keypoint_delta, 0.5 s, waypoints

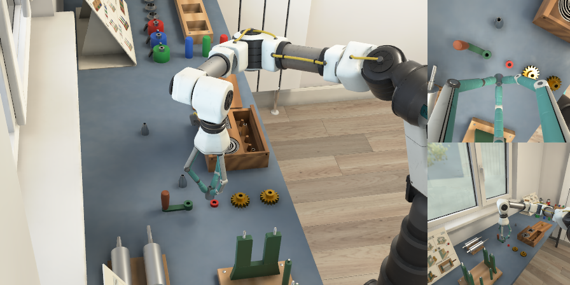R 29 1194 1233, 0 100 0, 100 0 7, 10, tips 0 -12 198, 11 7 199, -9 5 199. Base. Camera 1287, 2 64 76, 100 -3 0

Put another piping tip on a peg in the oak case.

R590493695512499501491499499t500508497i487492494m512494495 B500500500
